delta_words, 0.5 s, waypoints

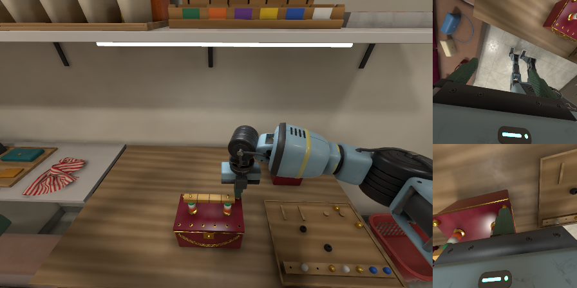R 70 472 351, 0 100 0, 100 0 -2, 0. L -326 202 97, 0 100 0, 99 0 12, 110. Base. Head -7 37. Camera 1408, 0 60 80, 100 0 0

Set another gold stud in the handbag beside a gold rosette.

R right 22 up 61 near 13 tipaway 0 open 27 L right 0 B500500500 E500500
